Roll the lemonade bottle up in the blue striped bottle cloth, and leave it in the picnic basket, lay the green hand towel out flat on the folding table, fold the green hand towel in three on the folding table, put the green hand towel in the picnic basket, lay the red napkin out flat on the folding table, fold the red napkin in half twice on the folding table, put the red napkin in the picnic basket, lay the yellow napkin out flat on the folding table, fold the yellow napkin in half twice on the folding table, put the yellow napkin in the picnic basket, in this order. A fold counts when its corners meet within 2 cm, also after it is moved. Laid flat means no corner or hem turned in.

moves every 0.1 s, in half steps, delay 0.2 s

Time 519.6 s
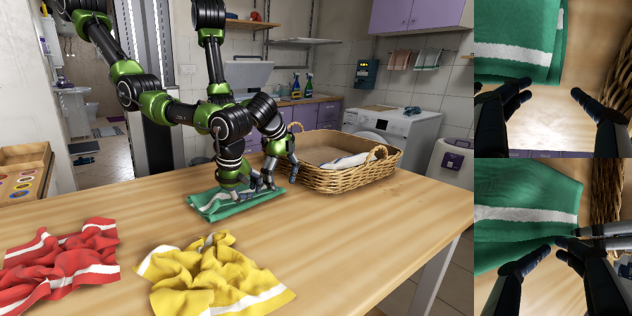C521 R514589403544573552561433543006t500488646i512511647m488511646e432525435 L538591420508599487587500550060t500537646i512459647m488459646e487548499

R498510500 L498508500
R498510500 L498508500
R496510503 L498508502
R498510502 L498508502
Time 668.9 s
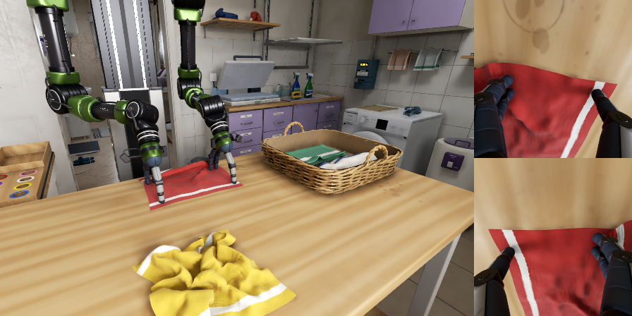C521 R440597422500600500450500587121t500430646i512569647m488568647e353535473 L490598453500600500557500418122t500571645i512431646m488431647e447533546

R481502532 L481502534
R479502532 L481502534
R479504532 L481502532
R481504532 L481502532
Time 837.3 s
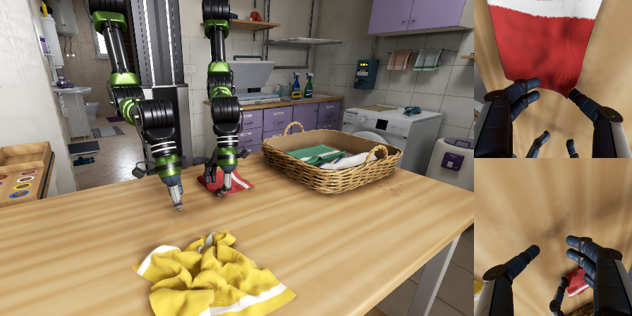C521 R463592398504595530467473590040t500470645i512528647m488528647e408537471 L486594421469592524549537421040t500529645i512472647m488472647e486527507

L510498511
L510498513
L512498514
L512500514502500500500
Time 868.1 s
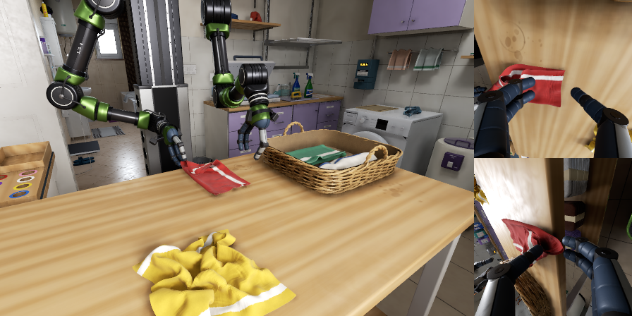C521 R450595477548571449462569561030t500476645i512523646m488523646e341534489 L514572440481598504552514416055t500537645i512465647m488464647e490540532

R492498513
R495498509
hold
hold
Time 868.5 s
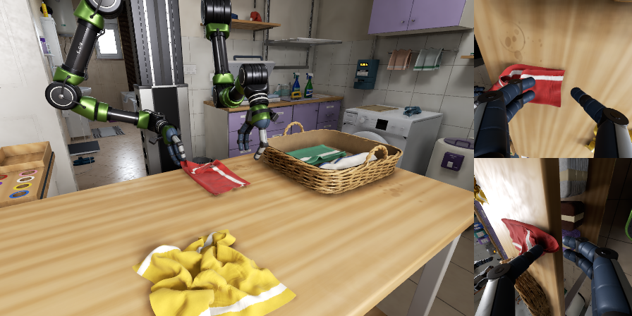C521 R448595478548571449462569561030t500476645i512523646m488523646e342534486 L514572440481598504552514416055t500537645i512465647m488464647e490540532

hold
hold
hold
R501500504
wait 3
R494492513 L495502505500500498500
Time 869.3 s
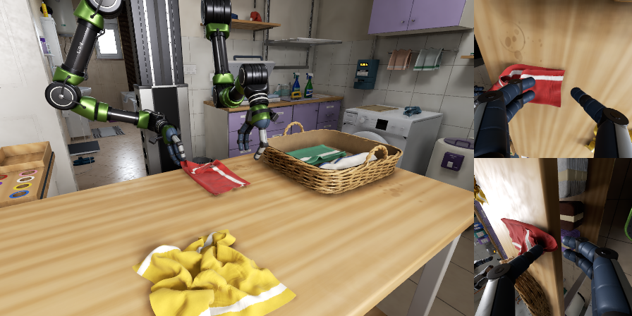C521 R448595479548571449462569561030t500476645i512523646m488523646e342534486 L514572440481598504552514416055t500537645i512465647m488464647e490540532

R489486520 L491506508497500496500
R488478524 L487510510497500494500
R491472518500500502500 L488512512497500494500
R497466507507500505500 L488514512497500494500
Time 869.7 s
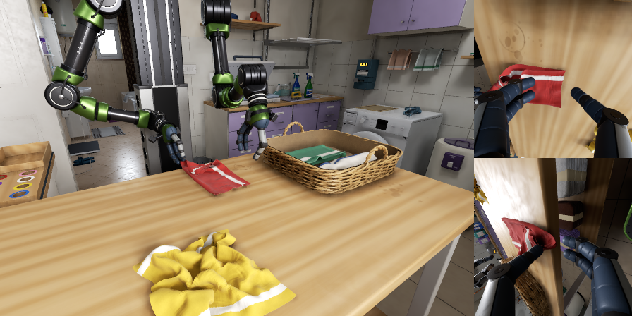C521 R447594481548571449462569561030t500476645i512523646m488523646e343534484 L513573441482598504552513416055t500537645i512465647m488464647e489541532

R503458493514500510500 L488514514
R513448478518500513500 L486516514495500497500
R517444467520500513500 L486516514
R515454471515500508500 L490512512
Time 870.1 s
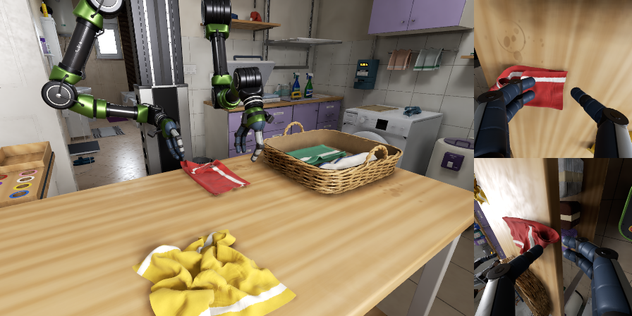C521 R447588481546575453460565564030t500476645i512523646m488523646e342532482 L512575442484599502553510416055t500537645i512465647m488464647e488542535

R511470482
hold
hold
R500498500500500500500
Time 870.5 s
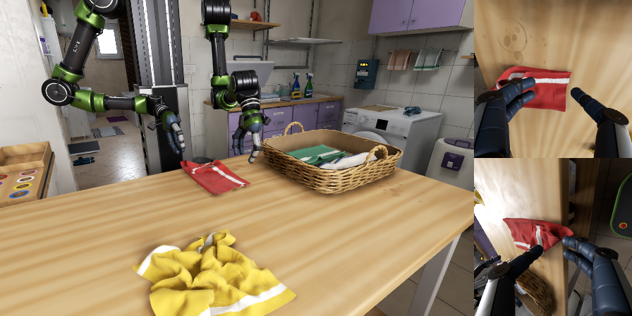C521 R449582477542581459457558569030t500476645i512523646m488523646e335531494 L510577444485599501553509416055t500537645i512465647m488464647e486543538

hold
hold
R509486482507500505500t500504500i500496500m500496500 L495504507t500496500i500504500m500504500
R522472462516500512500t500505500 L492510512498500498500t500488500i500512500m500512500
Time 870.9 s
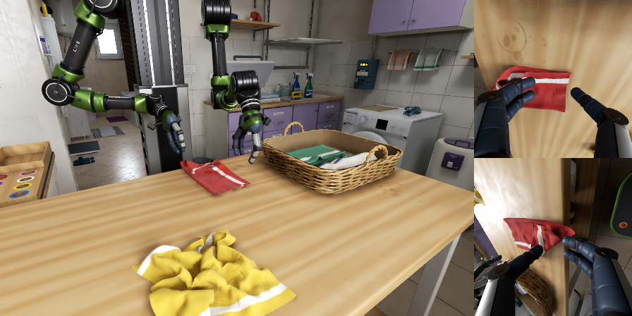C521 R449582477542581459457557570030t500476645i512523646m488523646e335531495 L510577444485599501553509416055t500537645i512465647m488464647e486543538

R534468446523500514500i500496500m500496500 L488514514i500512500m500512500
R540472439523500514500t500505500i500496500m500496500 L487516516495500497500t500488500i500512500m500512500
R546484434523500514500i500496500m500496500 L487518518t500488500i500512500m500512500
R551496427525500516500t500501500i500499500m500499500 L485518519497500496500t500497499i500502499m500502499
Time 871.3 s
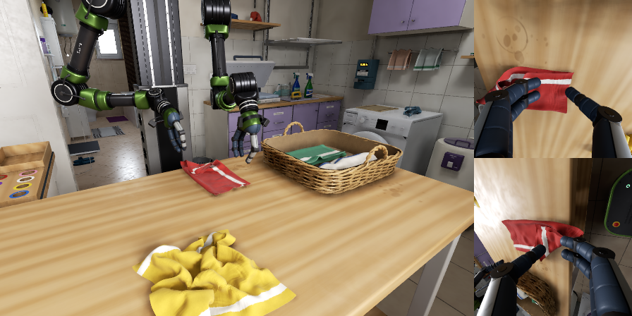C521 R452579471537587466454548574022t500481645i512519646m488520646e337533505 L509579445486599500553508415035t500527645i512475647m488474647e486543540

R558506421525500518500t500506498i500496499m500496499 L485518517497500496500t500493498i500506498m500506498
R562512419525500518500t500502500i500499500m500499500 L483518517497500496500t500499500i500501500m500501500
R564516419526500520500t500507498i500495499m500495499 L483518517497500496500t500494499i500506499m500505499
R562518423526500520500t500498501i500500501m500499501 L485518517497500496500t500490497i500508498m500508498
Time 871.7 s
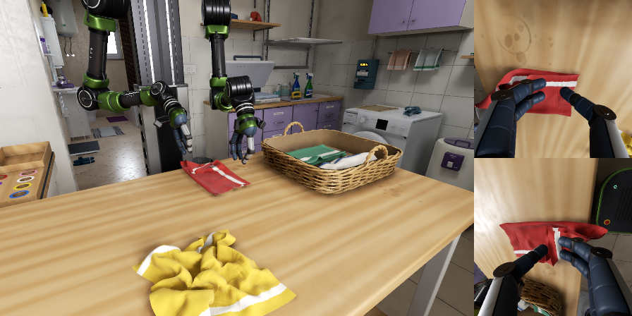C521 R460579460528593478451534580014t500485645i512516646m488516646e353540517 L507582448488599499553505415019t500518644i512482646m488482646e484545544

R557520430528500520500 L485520519499500494500t500501501i500499501m500499501
R550522437525500518500 L487520516t500498500i500502500m500502500
R542522448523500516500 L486520514499500496500t500504503i500498502m500498502
R532524460518500513500 L488522512t500497499i500502499m500502499
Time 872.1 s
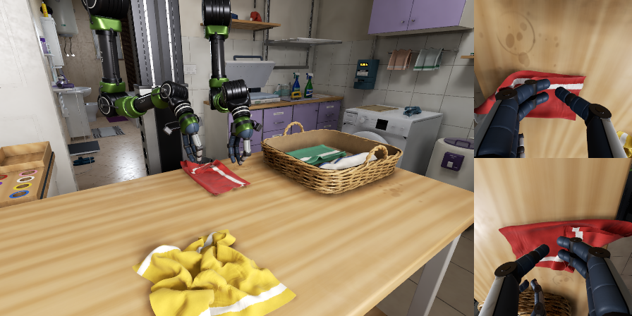C521 R470582448518598492448516584012t500485645i512515647m488515647e375546511 L504585450490599497553503415010t500513644i512486646m488486645e483545549

R525526469512500510500 L490522512498500498500t500502501i500499501m500500501
R520528476507500507500 L492524512
R517530479505500505500 L492526512t500503501m500499501
R515532483505500505500 L491526510
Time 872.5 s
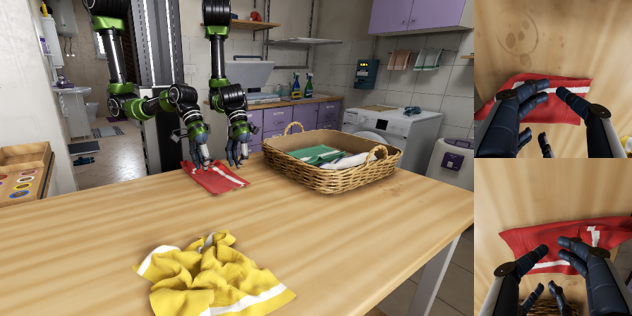C521 R475586441511599502447504585013t500484645i512515647m488515647e389547503 L503588451492600497553502415011t500514645i512486646m488486646e482546552

R512536488505500505500 L493528505
R509536492505500505500 L495526505
R505526495 L497520505
hold
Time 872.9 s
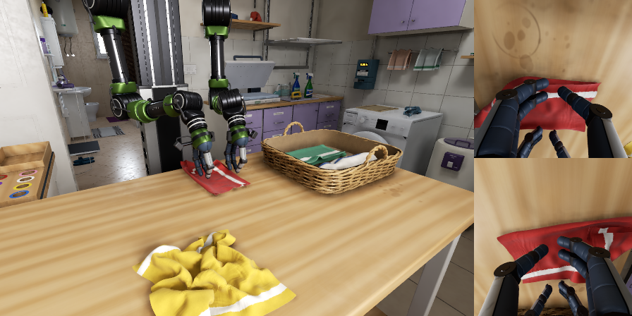C521 R477592438507600505447499585013t500484645i512515647m488515647e393546500 L502593453492600497553502415014t500516645i512485647m488485647e481546554

R500504500
L498500502
hold
hold
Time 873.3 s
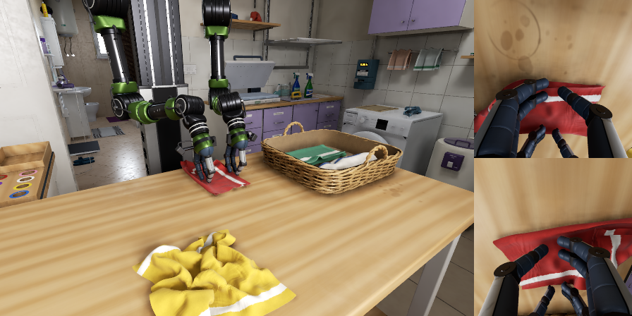C521 R478595438506600506447498585013t500484645i512515647m488515647e395546499 L501595453492600497553502415014t500516645i512485647m488485647e481546555

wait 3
R498498500
hold
hold
R496500499 L495500497
R495500497 L491500493
R493500495 L488500490
R493500495 L486500490502500500500
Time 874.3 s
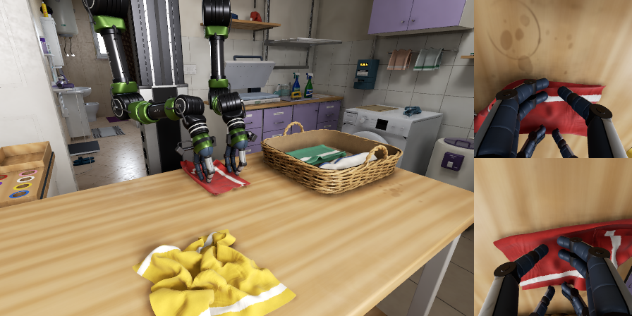C521 R478595437506600506447498585013t500484645i512515647m488515647e395546499 L501595453492600497553502415014t500516645i512485647m488485647e481546555

R493502493 L486500490
R493502495 L486500490
L489500494500500502500
hold
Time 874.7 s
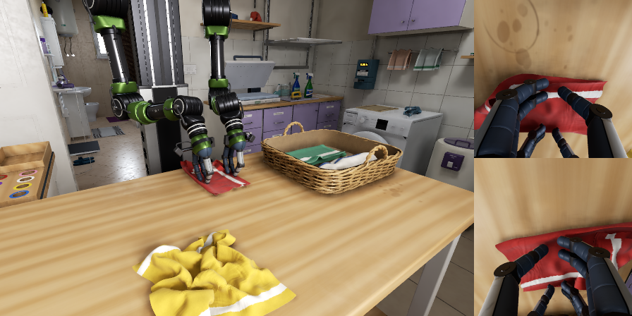C521 R477595436506600506447498585013t500484645i512515647m488515647e395546499 L499595451492600497553502415014t500516645i512485647m488485647e481546553

R498498500
hold
hold
L500500502
R498502502 L500502502
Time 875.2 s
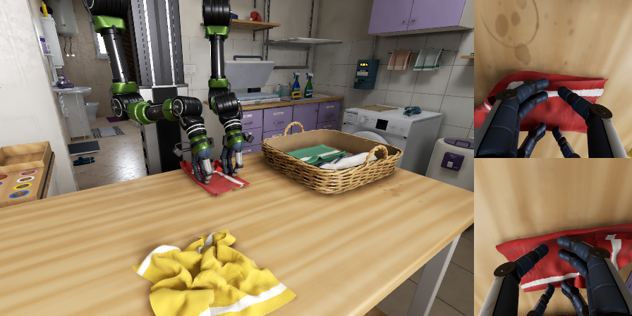C521 R476595436506600506447498585013t500484645i512515647m488515647e394546499 L498595450491600497553503415014t500516645i512485647m488485647e481546552

R498504502
R498506502 L498504502
L498504502
R500504502 L498504502
R500504502 L500504500
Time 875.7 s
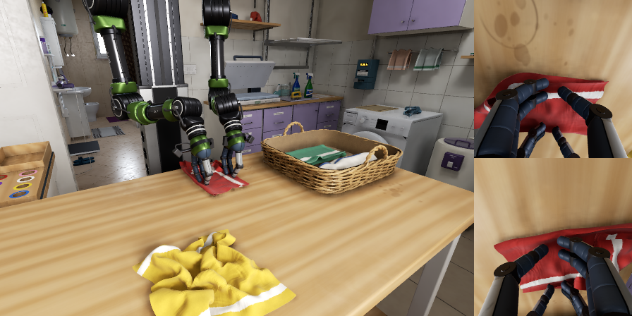C521 R476596436506600506447498585013t500484645i512515647m488515647e394546499 L498596450491600497553503415014t500516645i512485647m488485647e481546552

R500506502 L500504500
L500504500
R498504500 L498504502
R498506500 L498504502
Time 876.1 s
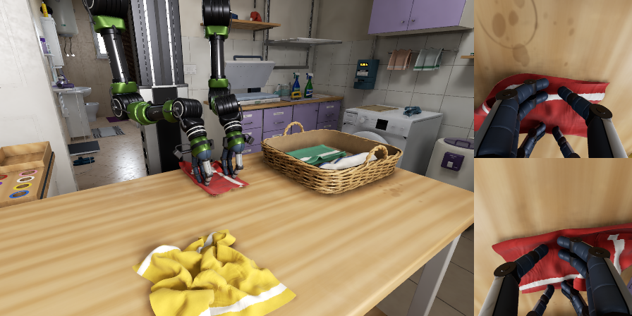C521 R476597436506600506447498585013t500484645i512515647m488515647e394546499 L498597450491600498553503415014t500516645i512485647m488485647e481546552

R500500502 L500500502
R500498502
hold
hold
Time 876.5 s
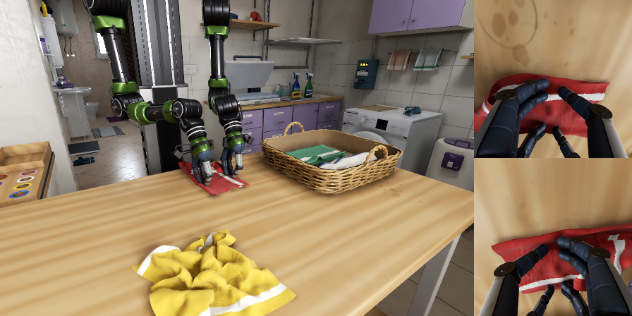C521 R476597436506600506447498585013t500484645i512515647m488515647e394546499 L498597450491600497553503415014t500516645i512485647m488485647e481546552

L498498502
hold
hold
R498500500 L498500502
hold
R498502502i500499500 L498502502
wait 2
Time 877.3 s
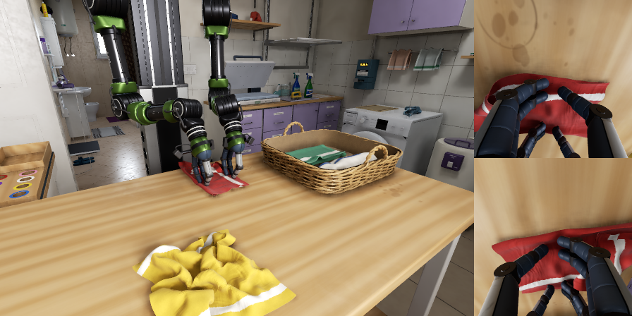C521 R476597436506600506447498585013t500484645i512515647m488515647e394546499 L498597450491600497553503415014t500516645i512485647m488485647e481546552

hold
R500502500 Li500499500
hold
R495502507 L495500507
R488502516502500500500i500501500 L489500518
R484502527 L484500527
R479500532 L481500532
R478500536 L479500534
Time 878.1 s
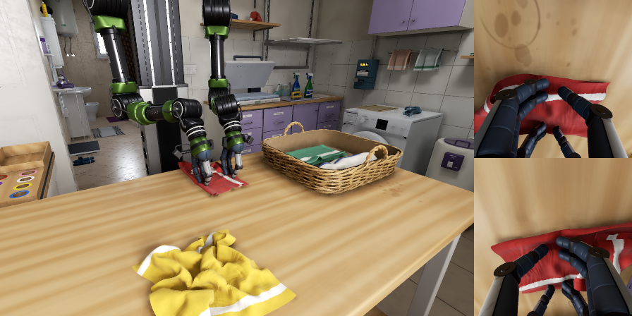C521 R476597437506600507447498585013t500484645i512514646m488515647e394546499 L498597451491600497553503415014t500516645i512485646m488485647e481546553

R478502536 L479500534
R479502534 L479500534t500500501
R479502534 L479500534
R479502534 L479500534
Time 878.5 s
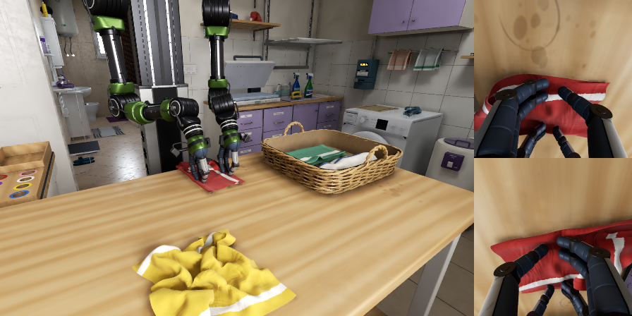C521 R473597442506600507447497585014t500484645i512515646m488515647e390547502 L495597456491600497553502415014t500516645i512485646m488485647e480547558

R477502534 L479502534
R477502534 L479502534
R477502534 L479502534
R479502534 L479500534t500499499
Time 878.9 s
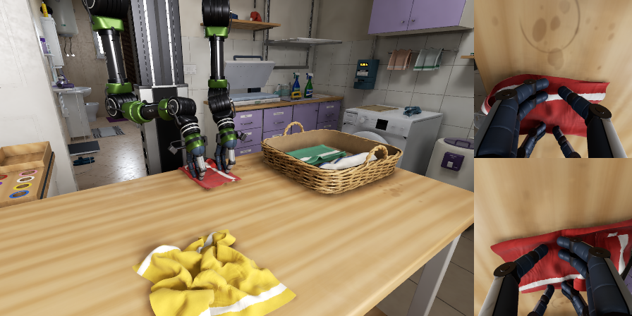C521 R470597447506600507447497585014t500484645i512515646m488515647e385547505 L492597461491600497553502415014t500516646i512485646m488485647e479547563

R479502534 L479500534
R479500534 L479500534
R477500534t500500501 L479500534
R477502534i500501501 L479500534
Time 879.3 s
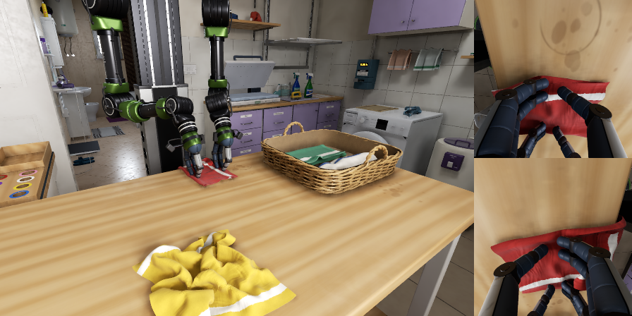C521 R466597452506600507447497585014t500484645i512515646m488515647e381547508 L488597466491600497553502415013t500515645i512485646m488485647e479547568

R477502534 L477500534t500501500
R479502534 L477500534
R479502534500500502500 L479500532
R479502534i500500499 L479500532
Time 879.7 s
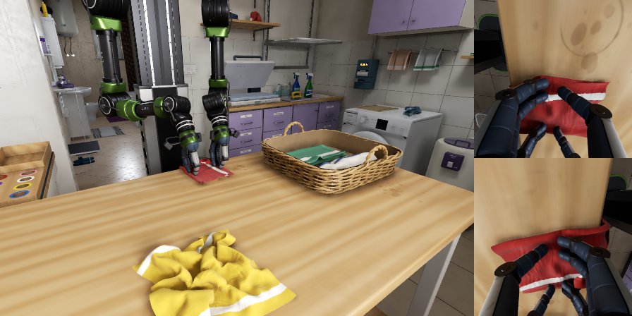C521 R463597457507600507447498585014t500484646i512515647m488515647e376546511 L485597472491600497553503415014t500516645i512485646m488485647e479546573

R477502534 L479500532
R477502534t500500499 L479500534
R477500534 L479500534t500500501
R483500529 L484500527
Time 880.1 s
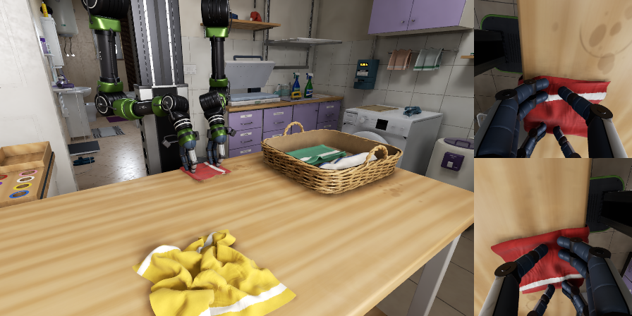C521 R460597462506600507447497585014t500484646i512515646m488515647e372545513 L482597476491600497553503415014t500516645i512485646m488485647e479546578

R489500518 L489500518
hold
hold
Ri500500501
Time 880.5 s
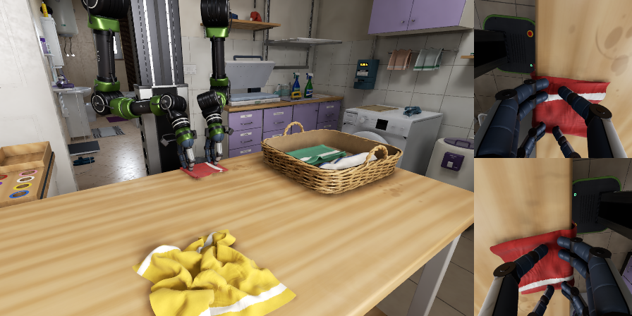C521 R458597466506600507447497585014t500484645i512515646m488515647e367545514 L480597480491600497553502415014t500517646i512485646m488485647e480545583

hold
Lt500499499
hold
hold
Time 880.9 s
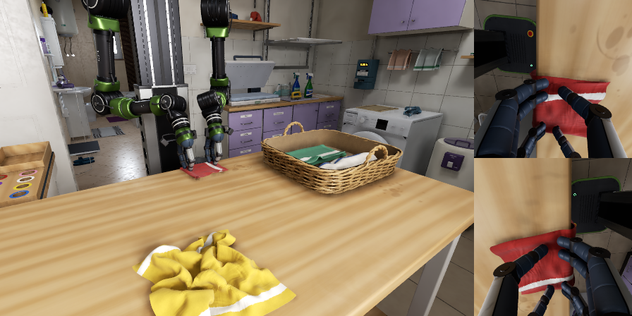C521 R457597466506600507447497585014t500484645i512515647m488515647e367544514 L480597480491600497553502415014t500516646i512485646m488485647e480545583

hold
hold
hold
Lt500501500
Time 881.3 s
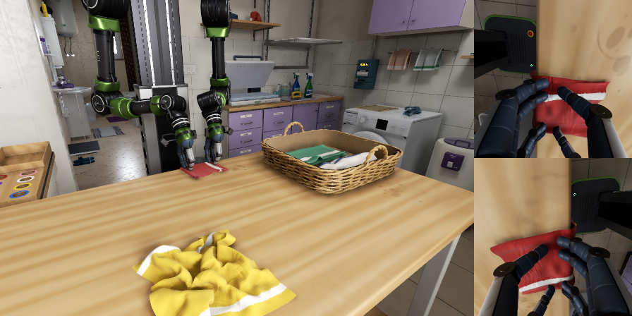C521 R457597466506600507447497585014t500484645i512515647m488515647e367544514 L479597480491600497553503415013t500515645i512485646m488485647e480545583

hold
Ri500501500
Lt500501501
hold
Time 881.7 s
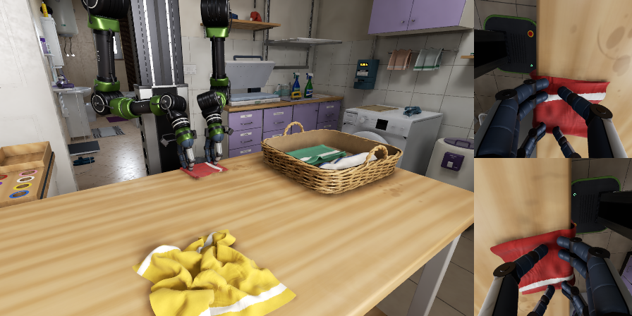C521 R457597466506600507447497585014t500484645i512515647m488515647e367544514 L479597480491600498553503415014t500516645i512485646m488485647e480545583

hold
hold
hold
R500500500 L500502500
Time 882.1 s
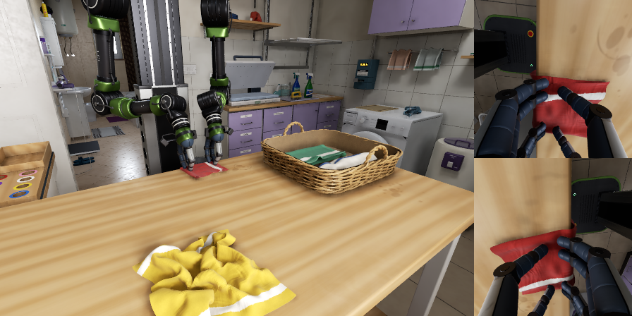C521 R458597466506600507447497585014t500484645i512515647m488515647e367544514 L479597480491600497553503415014t500516646i512485646m488485647e480545583

R505500493 L507502491
R512502484 L511502482
R516502475 L516502473
R519502470 L519502468
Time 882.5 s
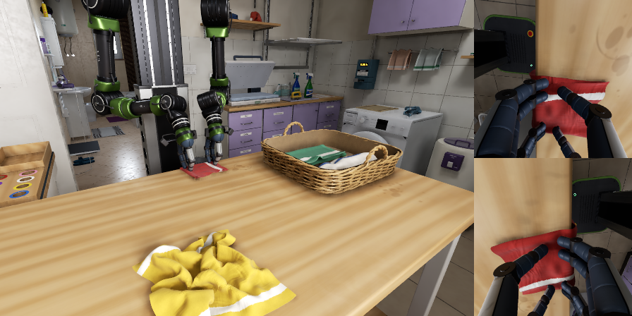C521 R458597466506600507447497585014t500484645i512515647m488515647e368545514 L480597480491600497553503415013t500515645i512485646m488485647e480545583

R519502466i500499500 L521502468
R519504466 L521502468
R519502468 L521502468t500502501
R519502468t500500501 L521502468i500501500
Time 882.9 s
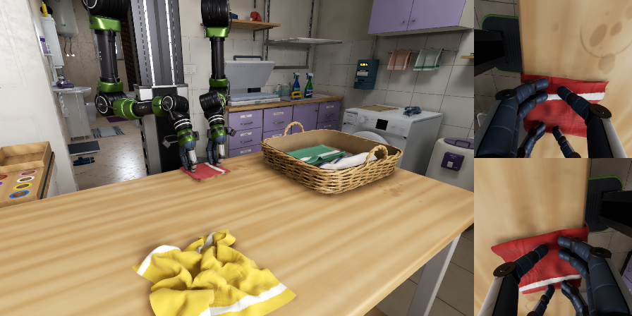C521 R461597461506600507447497585014t500484645i512516647m488515647e372545513 L483597475491600497553503415013t500515645i512485647m488485647e479546578

R519502468 L521502468t500503501
R521502468i500498500 L521502468
R519504468 L521502468
R521502468t500497501 L519502468
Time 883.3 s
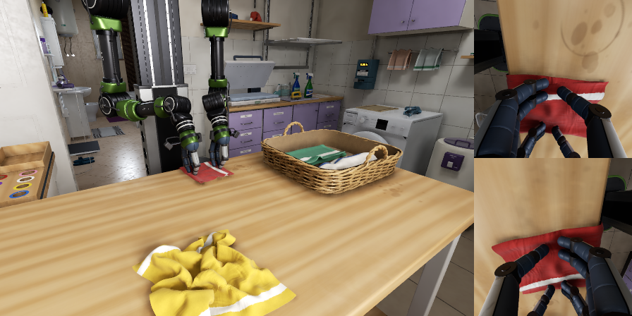C521 R464597456506600507447497585012t500486645i512516647m488515647e377546511 L486597470491600497553503415013t500515645i512485647m488485647e479546573

R519502468 L519502468t500503501
R519502468 L519502468t500503501
R519502466t500497501 L521502468t500504501
R519502466 L521502468
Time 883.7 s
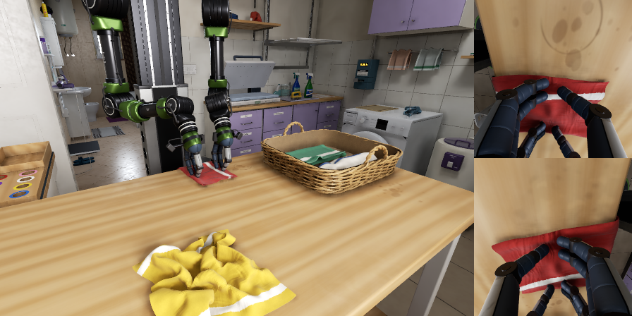C521 R467597451506600507447497585012t500485645i512514647m488515647e381547508 L489597465491600497553503415013t500515645i512485646m488485647e479547568

R519504468t500496501 L521502470
R519504468 L521502470
R519502468 L519502470i500499500
R519502468i500501500 L519502468
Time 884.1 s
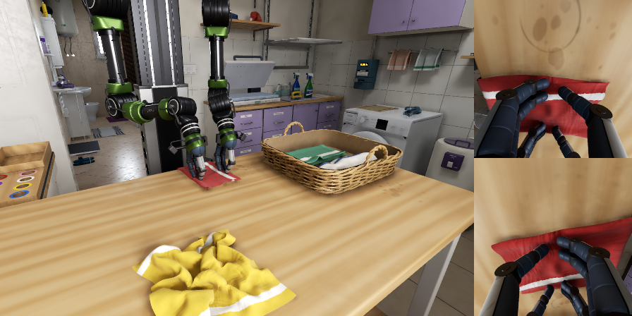C521 R470597446506600507447497585013t500485645i512514647m488515647e386547505 L492597460491600497553503415014t500516646i512486646m488485647e479547563

R519502468t500496501 L519502468
R519504468 L521502468
R519502468 L521502468t500502501
R517502471 L519502470
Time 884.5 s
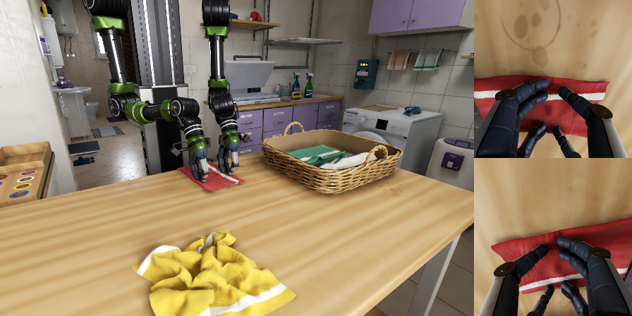C521 R473597441506600507447497585014t500484645i512515647m488515647e390547502 L495597455491600497553503415014t500517645i512485646m488485647e480546558

R513502478 L513502480
L508502488
Ri500499500
hold
